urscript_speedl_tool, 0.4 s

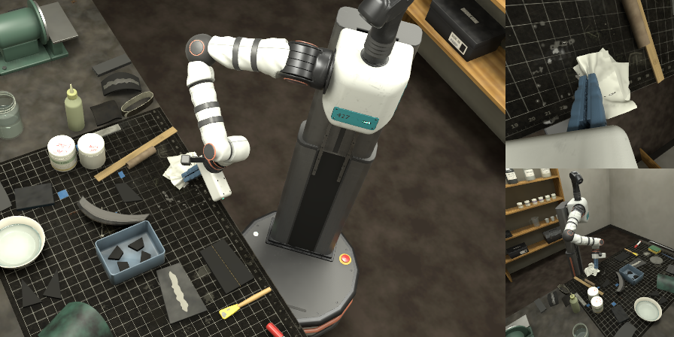R 7 1555 1089, -55 83 11, -46 -42 78, 2. Camera 1588, 10 80 59, 99 -12 0

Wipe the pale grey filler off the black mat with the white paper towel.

speedl(in_tool([0.047, -0.059, 0.016, 0.25, 0.07, 0.11]), a=5)
rq_move(254)
